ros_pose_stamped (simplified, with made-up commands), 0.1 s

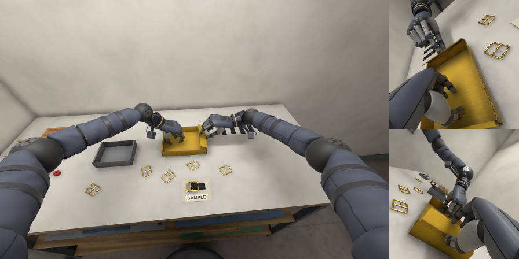R 599 -48 59, -3 62 -79, -5 79 62, 15, tips 15 26 125, 15 68 126, 7 44 74, -10 41 66, -22 39 60. L 590 93 16, 1 0 -100, -26 97 0, 19, tips 15 -24 124, 15 -71 125, 6 -44 74, -10 -40 66, -21 -39 60. Base. Head 0 46. Camera 124 0 582, 70 0 -72, 0 -100 0
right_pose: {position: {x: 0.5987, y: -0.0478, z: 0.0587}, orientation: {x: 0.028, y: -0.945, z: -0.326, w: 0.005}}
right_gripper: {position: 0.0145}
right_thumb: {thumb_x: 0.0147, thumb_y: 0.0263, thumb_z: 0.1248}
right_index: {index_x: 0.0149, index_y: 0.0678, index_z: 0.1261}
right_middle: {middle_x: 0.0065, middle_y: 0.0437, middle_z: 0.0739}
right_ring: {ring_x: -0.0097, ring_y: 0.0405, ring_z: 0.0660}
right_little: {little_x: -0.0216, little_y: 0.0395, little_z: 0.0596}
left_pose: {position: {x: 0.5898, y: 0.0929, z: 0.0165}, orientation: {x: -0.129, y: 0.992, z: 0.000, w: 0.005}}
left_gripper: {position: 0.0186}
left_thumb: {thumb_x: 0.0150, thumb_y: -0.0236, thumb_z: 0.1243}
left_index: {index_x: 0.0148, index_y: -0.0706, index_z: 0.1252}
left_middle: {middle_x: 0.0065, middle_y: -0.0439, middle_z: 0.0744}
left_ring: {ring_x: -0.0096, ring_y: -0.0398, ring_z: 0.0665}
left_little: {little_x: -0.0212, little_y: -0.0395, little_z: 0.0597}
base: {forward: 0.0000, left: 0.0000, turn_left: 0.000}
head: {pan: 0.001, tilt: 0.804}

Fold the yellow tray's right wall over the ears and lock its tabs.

right_pose: {position: {x: 0.5983, y: -0.0450, z: 0.0569}, orientation: {x: 0.030, y: -0.957, z: -0.287, w: 0.003}}
right_gripper: {position: 0.0135}
right_thumb: {thumb_x: 0.0147, thumb_y: 0.0272, thumb_z: 0.1238}
right_index: {index_x: 0.0147, index_y: 0.0677, index_z: 0.1252}
right_middle: {middle_x: 0.0065, middle_y: 0.0436, middle_z: 0.0736}
right_ring: {ring_x: -0.0097, ring_y: 0.0405, ring_z: 0.0656}
right_little: {little_x: -0.0215, little_y: 0.0395, little_z: 0.0596}
left_pose: {position: {x: 0.5883, y: 0.0946, z: -0.0085}, orientation: {x: -0.127, y: 0.992, z: 0.004, w: -0.002}}
left_gripper: {position: 0.0035}
left_thumb: {thumb_x: 0.0161, thumb_y: -0.0297, thumb_z: 0.1238}
left_index: {index_x: 0.0139, index_y: -0.0752, index_z: 0.1260}
left_middle: {middle_x: 0.0064, middle_y: -0.0430, middle_z: 0.0738}
left_ring: {ring_x: -0.0096, ring_y: -0.0398, ring_z: 0.0666}
left_little: {little_x: -0.0210, little_y: -0.0395, little_z: 0.0598}
